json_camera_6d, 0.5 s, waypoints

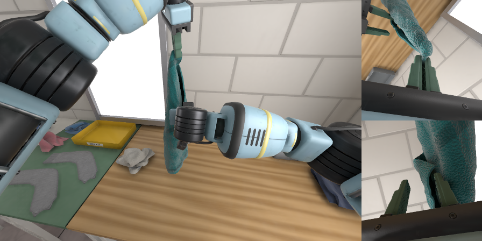R 25 -29 477, 2 -17 99, -100 -1 2, 43. L -10 -216 383, 6 53 85, -31 -80 52, 3. Base. Head 8 32. Camera 1402, 0 -85 -53
{"right": {"position": [0.025, -0.029, 0.477], "rotation": [-0.003, 0.985, 0.171, -1.000, -0.006, 0.016], "gripper": 0.043}, "left": {"position": [-0.010, -0.216, 0.383], "rotation": [-0.950, 0.288, -0.118, -0.306, -0.798, 0.519], "gripper": 0.003}, "base": [0.000, 0.000, 0.000], "head": [0.141, 0.559]}

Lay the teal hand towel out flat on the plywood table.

{"right": {"position": [0.024, -0.031, 0.485], "rotation": [-0.002, 0.985, 0.172, -1.000, -0.004, 0.014], "gripper": 0.043}, "left": {"position": [-0.010, -0.216, 0.382], "rotation": [-0.949, 0.291, -0.119, -0.309, -0.798, 0.518], "gripper": 0.000}, "base": [0.000, 0.000, 0.000], "head": [0.142, 0.559]}
